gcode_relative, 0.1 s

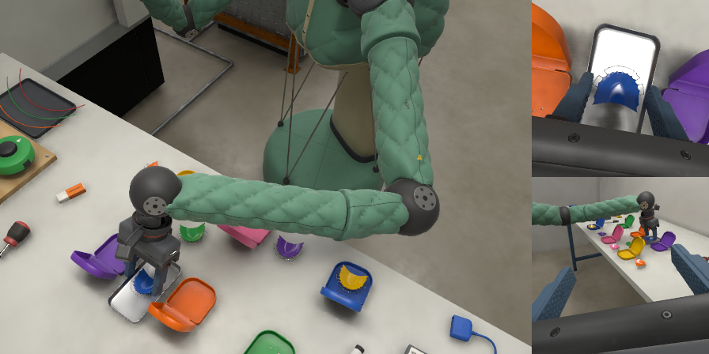R 636 -6 244, -3 100 -7, 95 5 29, 110. L 811 653 33, 34 22 -91, 54 -84 0, 60. Camera 754 1113 867, -24 -57 -79, -92 39 1

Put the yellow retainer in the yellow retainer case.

T2 G91 G1 X-1.5 Y-0.1 Z9.5 A0.0 B0.0 C0.0 S67.3
